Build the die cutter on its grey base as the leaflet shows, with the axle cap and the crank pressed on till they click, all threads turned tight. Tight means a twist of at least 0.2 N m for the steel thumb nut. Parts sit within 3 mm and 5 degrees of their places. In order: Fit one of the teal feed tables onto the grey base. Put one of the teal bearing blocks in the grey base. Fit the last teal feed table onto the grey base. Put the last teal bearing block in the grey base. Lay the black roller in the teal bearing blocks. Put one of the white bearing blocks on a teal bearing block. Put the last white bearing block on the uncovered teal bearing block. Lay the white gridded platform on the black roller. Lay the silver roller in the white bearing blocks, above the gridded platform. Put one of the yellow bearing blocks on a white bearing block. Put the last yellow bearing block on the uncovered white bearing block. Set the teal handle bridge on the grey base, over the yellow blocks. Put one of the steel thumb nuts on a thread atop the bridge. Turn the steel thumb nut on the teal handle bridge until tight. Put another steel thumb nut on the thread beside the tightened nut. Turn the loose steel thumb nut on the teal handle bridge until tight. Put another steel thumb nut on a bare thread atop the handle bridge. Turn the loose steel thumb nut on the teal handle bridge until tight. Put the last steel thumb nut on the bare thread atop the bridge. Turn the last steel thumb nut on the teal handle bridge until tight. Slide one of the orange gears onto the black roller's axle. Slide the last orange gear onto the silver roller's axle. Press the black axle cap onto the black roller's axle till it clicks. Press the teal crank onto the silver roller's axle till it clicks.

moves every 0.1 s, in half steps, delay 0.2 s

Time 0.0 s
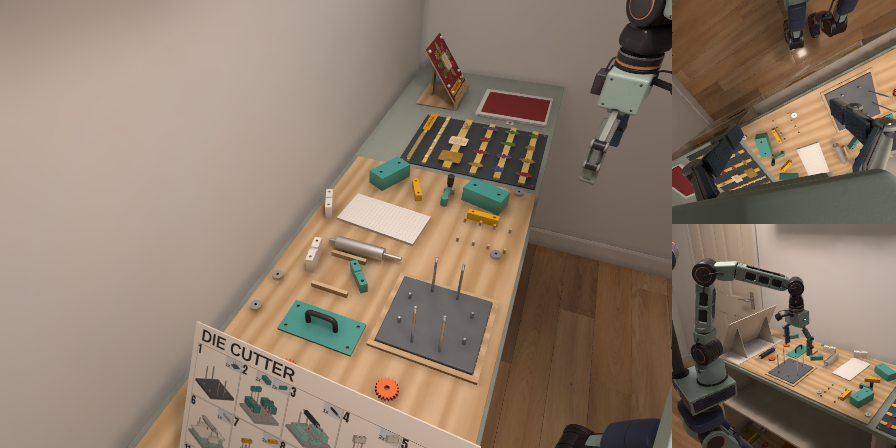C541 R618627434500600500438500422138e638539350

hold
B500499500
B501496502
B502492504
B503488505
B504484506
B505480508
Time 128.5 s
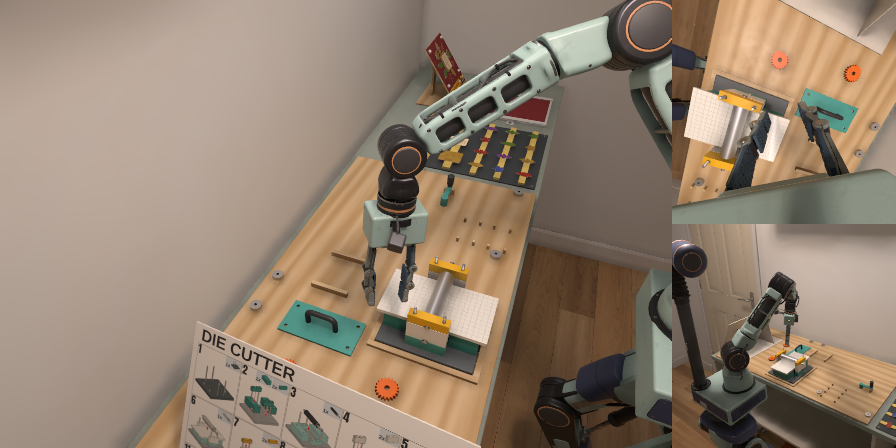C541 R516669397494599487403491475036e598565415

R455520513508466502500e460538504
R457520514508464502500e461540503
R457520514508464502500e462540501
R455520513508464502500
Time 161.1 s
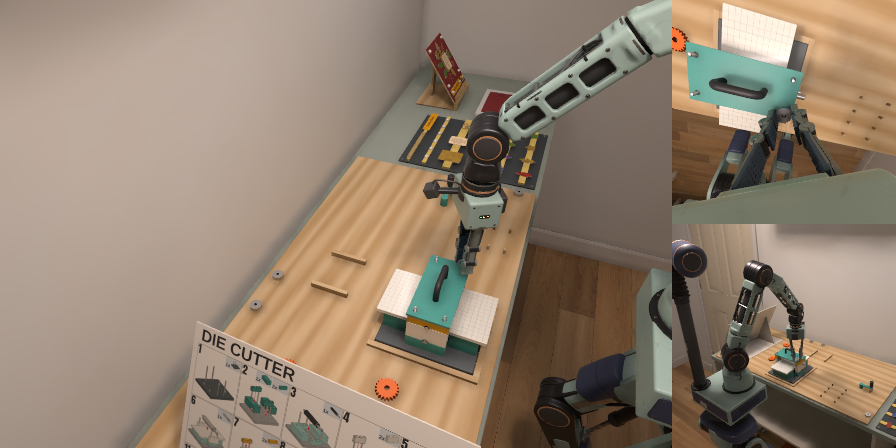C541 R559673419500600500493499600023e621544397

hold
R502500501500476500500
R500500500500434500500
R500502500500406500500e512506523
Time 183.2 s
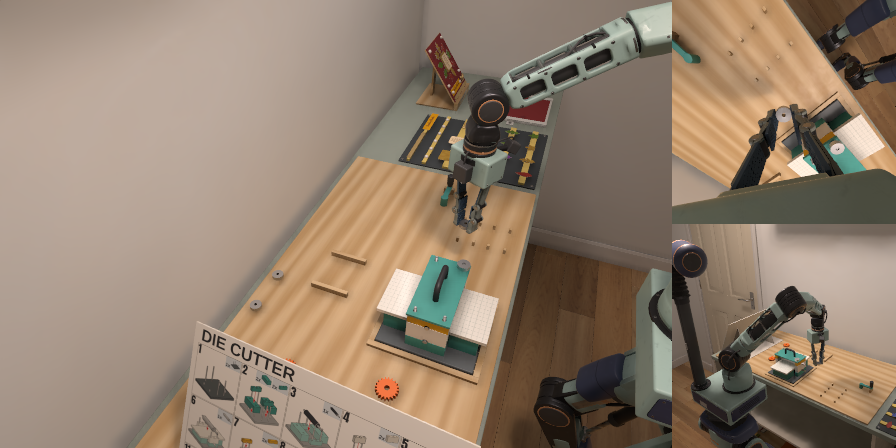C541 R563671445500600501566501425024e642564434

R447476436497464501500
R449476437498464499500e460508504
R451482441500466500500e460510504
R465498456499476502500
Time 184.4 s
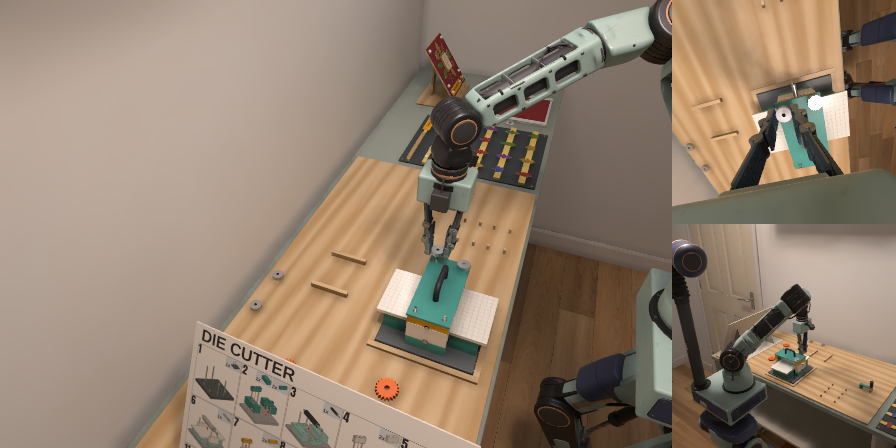C541 R546669425500600501590500457024e628567435

R500506500499500502500
R500508500
R499508502
R500508500
R500510500
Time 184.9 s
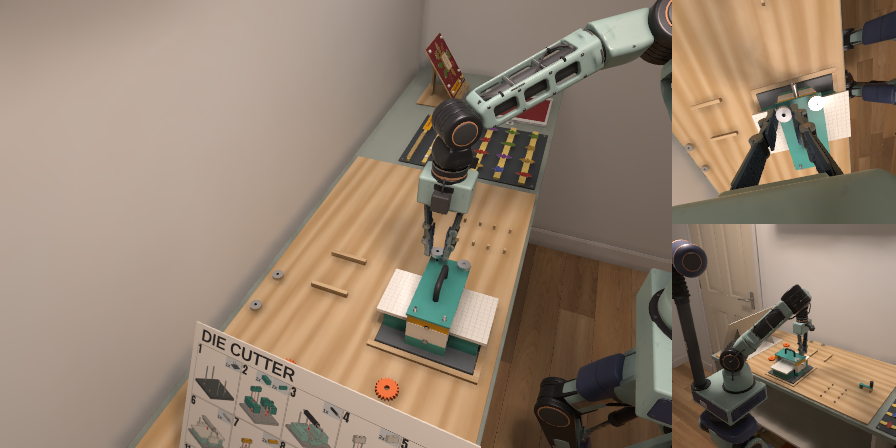C541 R546670425499600500590501457024e628568436

R500512500
R500512500
hold
hold
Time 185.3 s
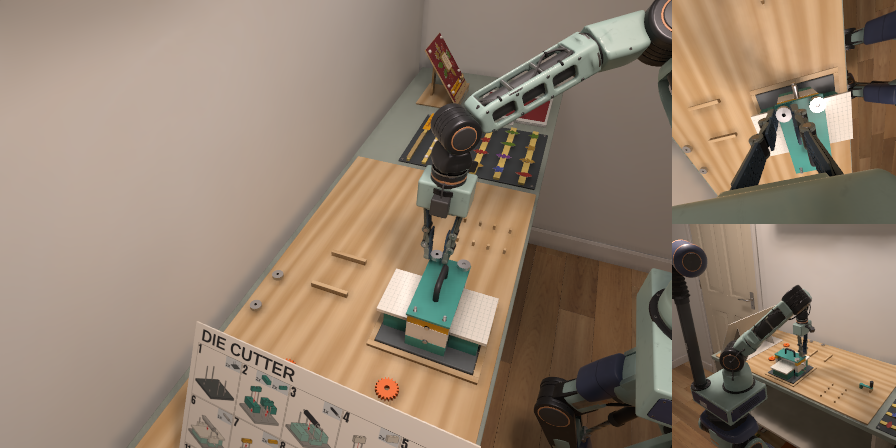C541 R547673425499600500590501457024e627569436

R500502500500544500500
R500502500500588500500e490476473
R498502499500604500500
R500502500498602499500
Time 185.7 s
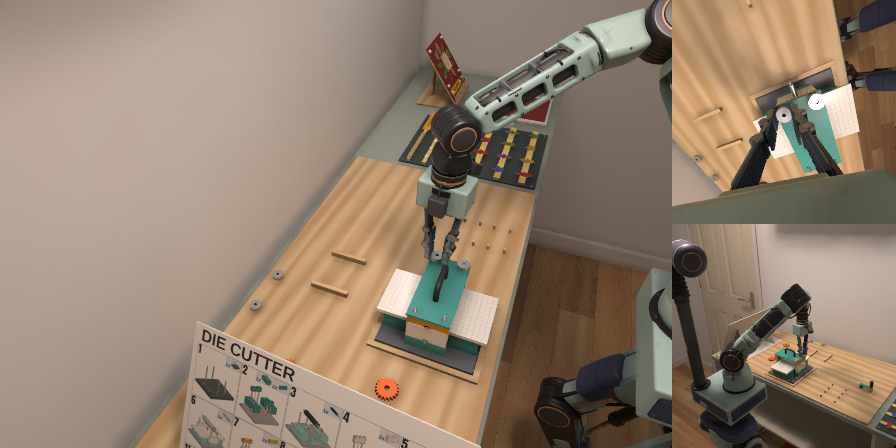C541 R547673425499600500572501431023e626566433

R498504499498604499500
R500504500498604499500e484474465
R498504499500602500500
R498504499500604500500e484480465
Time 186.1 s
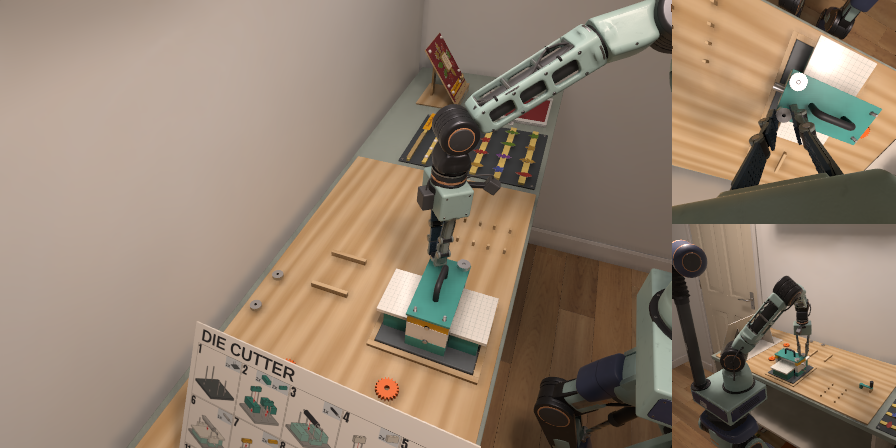C541 R547673425499600500503500400023e623559425

R498504499498604499500
R498504499498604499500
R498504499498604499500e484484468
R498504499500604500500
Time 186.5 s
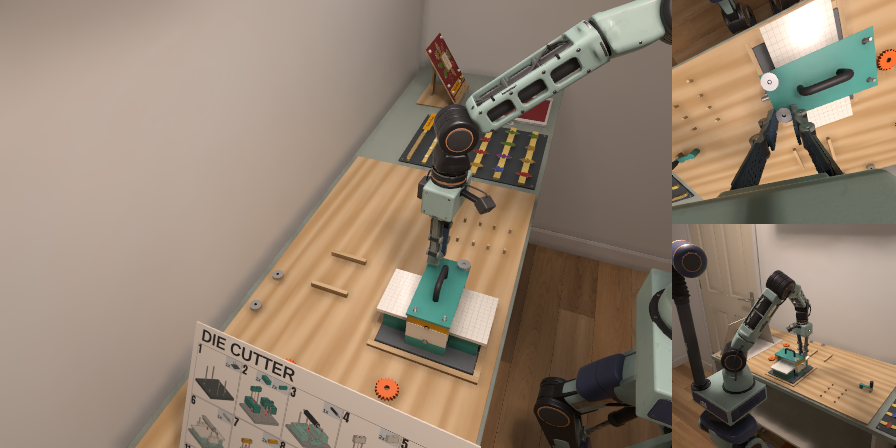C541 R547673425499600500431499427023e620554417

R498504499500604500500
R498504499498606499500e485490475
R498504499498604499500
R498504499498604499500
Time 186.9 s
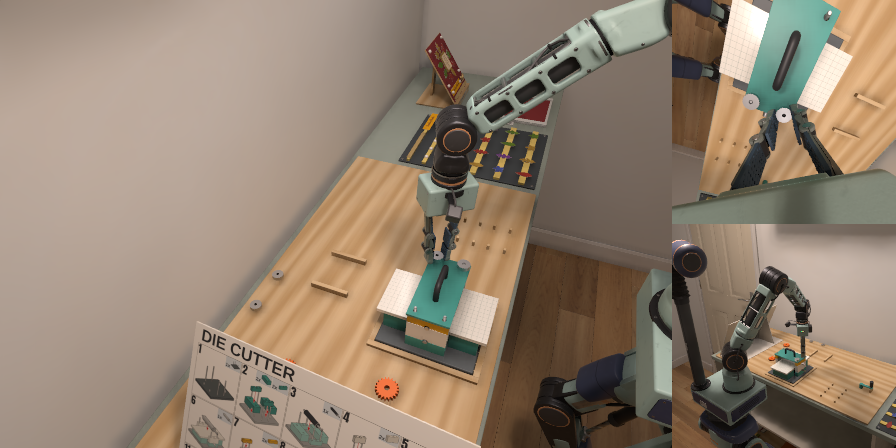C541 R547673425499600500400499498023e617551410

R498504499499604497500e485494477
R498504499499604497500
R498504499500604500500
R498504499500596500500
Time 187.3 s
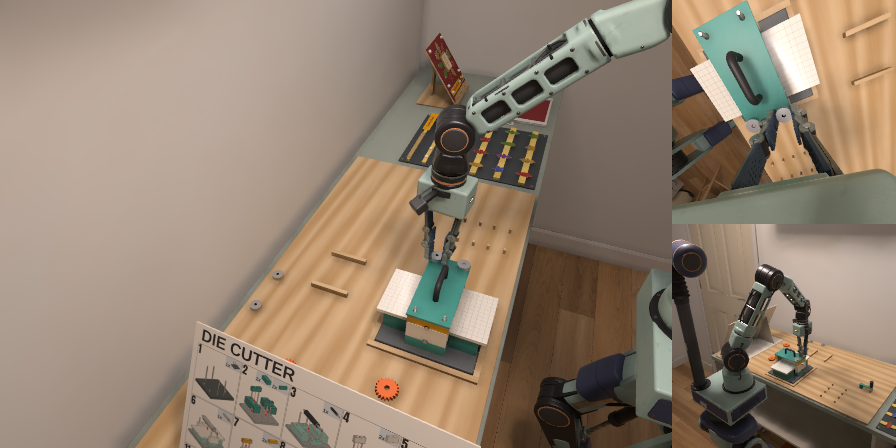C541 R547673425499600500428500569023e614550404

R498504499500560500500
R498504499500522500500
hold
hold
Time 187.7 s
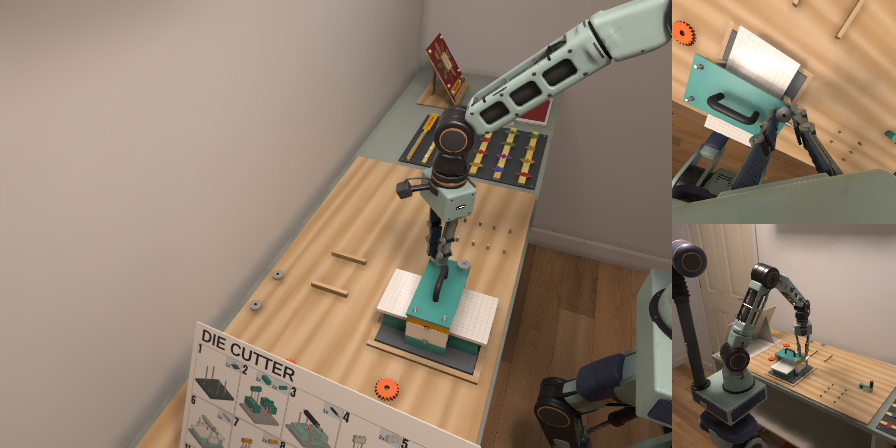C541 R547673425499600500467500594023e612549401

R498504499500498500511
hold
hold
hold
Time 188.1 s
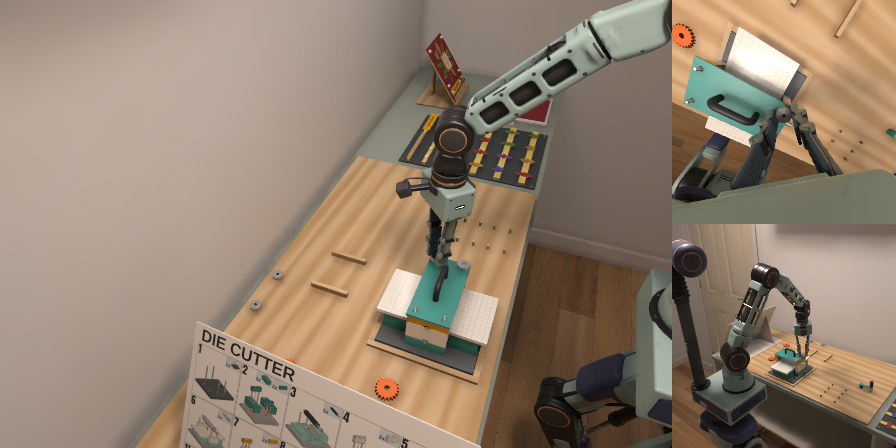C541 R546673425499600500467500594032e612549401

R500500500500492500500e504502509
R500500500500456500500e509504517
R500500500500418500500
R500500500500400500500
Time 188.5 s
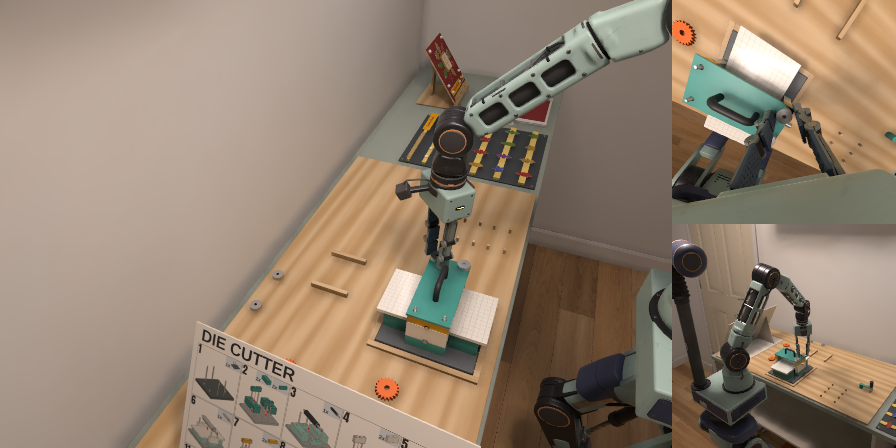C541 R546673425499600500454500589035e613549403

R500500500500396500500
R500500500500396500500e513508529
R500500500500396500500
R502500501500396500500
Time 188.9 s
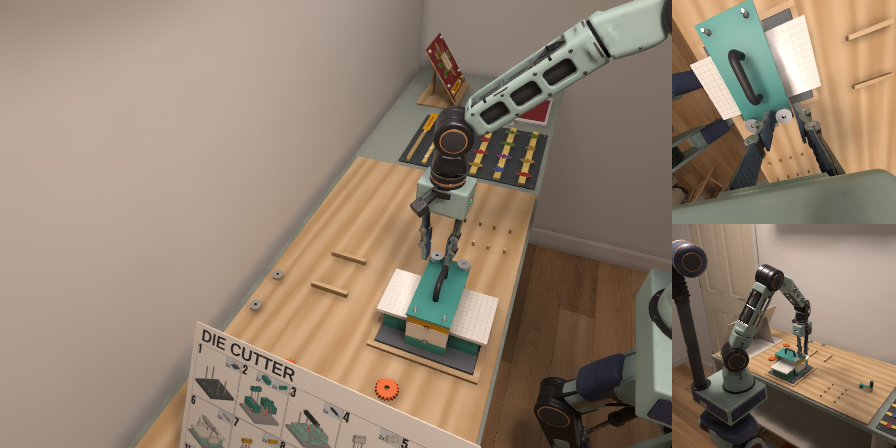C541 R546673425500600500405500531034e615551408

R500500500499396502500e517512531
R500500500499396502500
R500500500502398501500e516514532
R500500500502396501500
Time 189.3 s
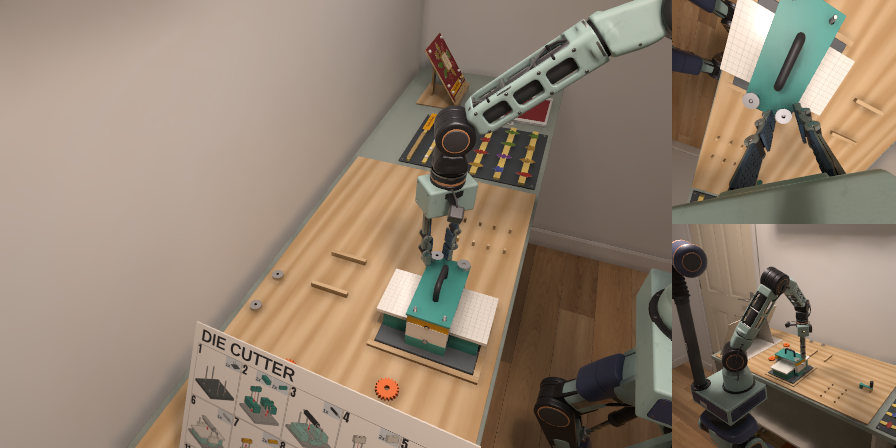C541 R546673425499600499411499455035e618553414

R500500500500396500500
R500500500500398500500e514522536
R500500500500396500500
R500500500500396500500
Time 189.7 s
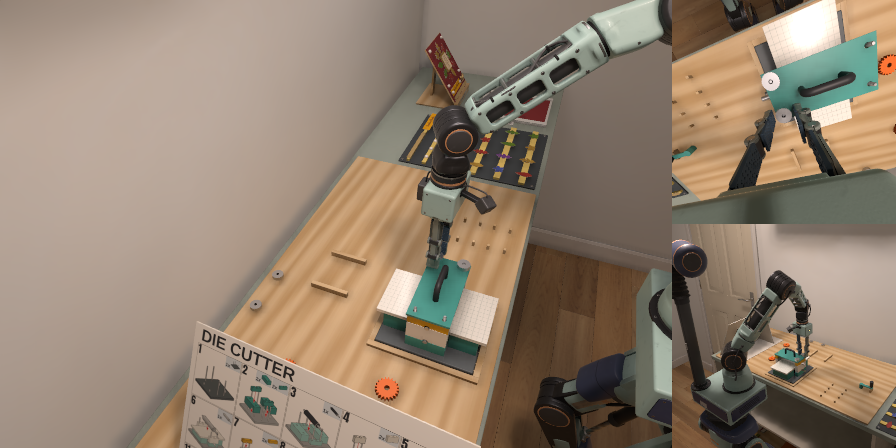C541 R546673425499600500469500405034e622557421

R500500500500396500500e513528540
R500500500500396500500
R499500502500396500500
R500500500502396501500e513534538
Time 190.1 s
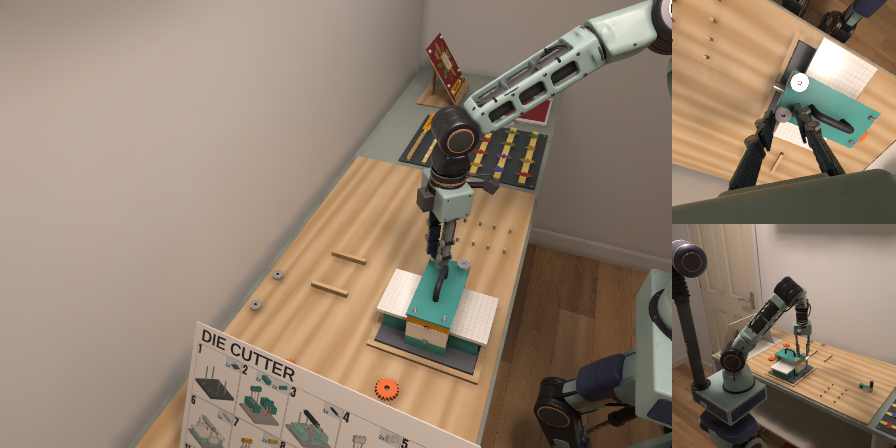C541 R546673425500600500545500411034e625563430

R500500500501398503500
R502500501500398500500
R500500500500396500500
R498502499500396500500e508540533
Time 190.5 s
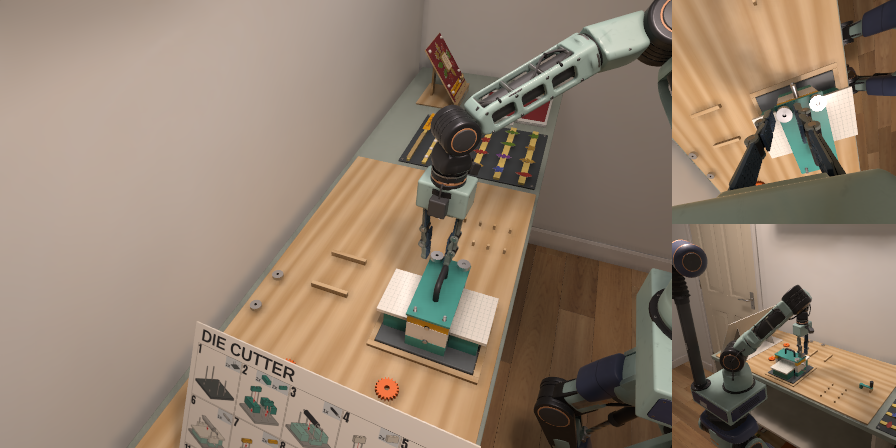C541 R547673425499600500595501468035e627570437

R500500500500396500500
R500500500502396501500e506540529
R500500500502396501500
R500502500500398500500
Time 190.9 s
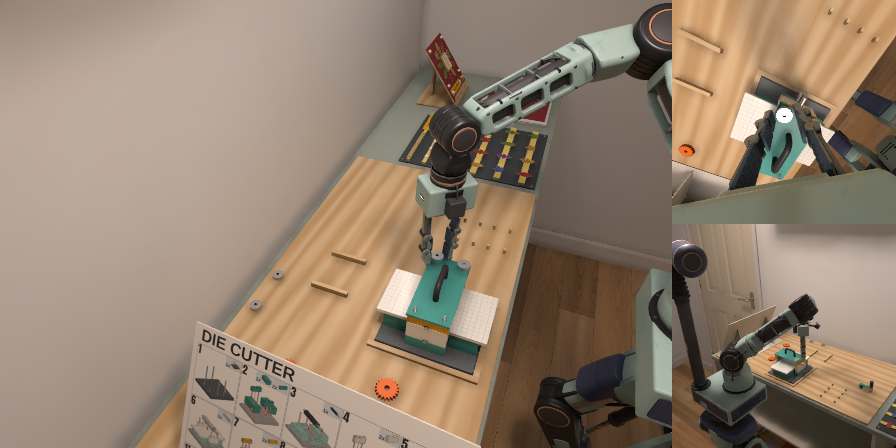C541 R546673425499600500589501545034e629579444

R500500500500402500500e503538523
R500500500500440500500
R500500500500480500500
hold
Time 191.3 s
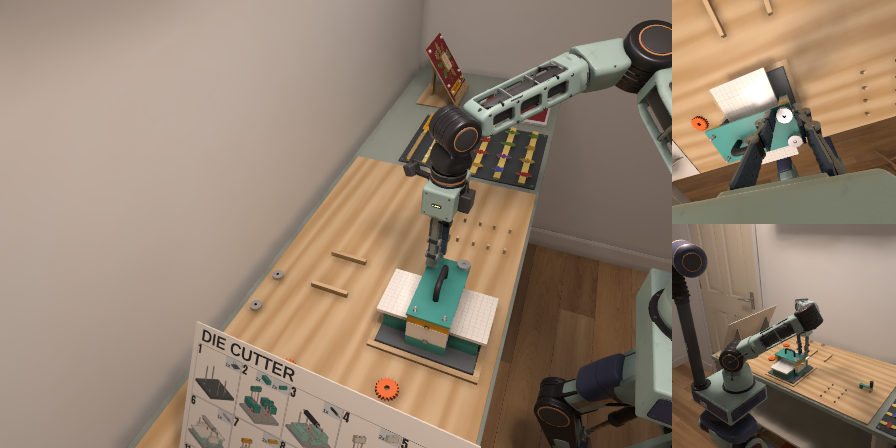C541 R546673425499600500544501590035e630586449

R500500500500500500466
hold
hold
hold
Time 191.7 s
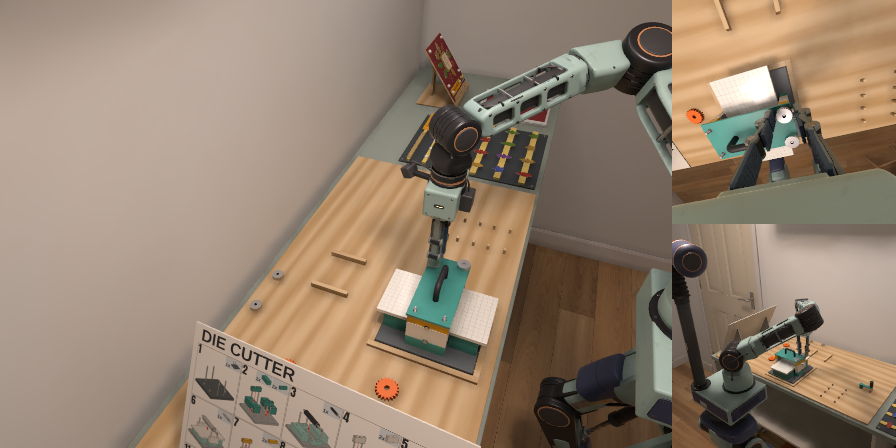C541 R546673425499600500542500591027e630586449

hold
hold
R500500500500508500500
R500500500500546500500
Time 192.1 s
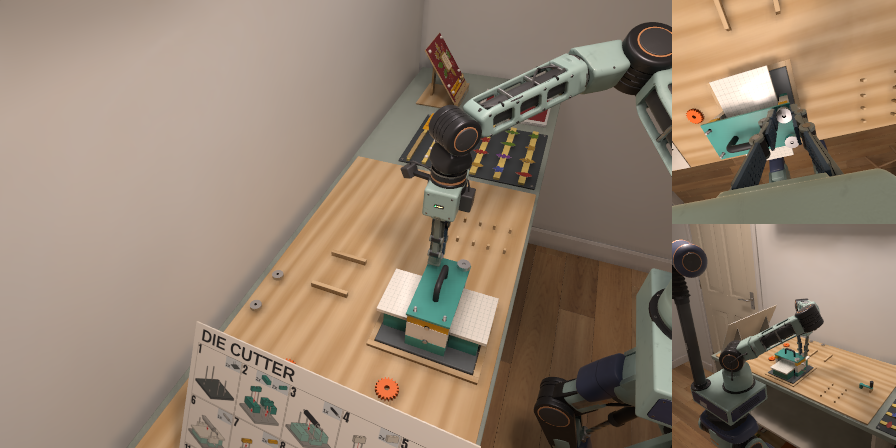C541 R546673425499600500542500591023e630586448

R500500500500588500500e497468482
R500500500500606500500
R500502500498610499500
R500502500498610499500e493464473
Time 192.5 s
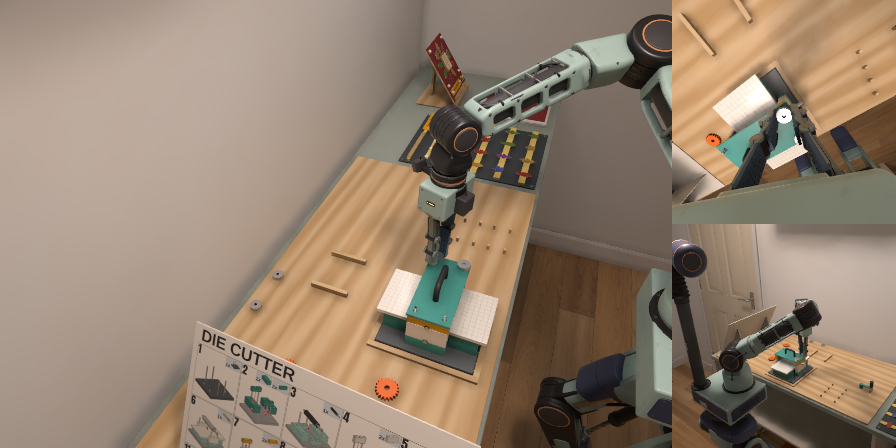C541 R546673425499600500583501555023e629580445

R499502497500610500500
R499502497500610500500e490464469
R498502499498608499500
R498502499498610499500
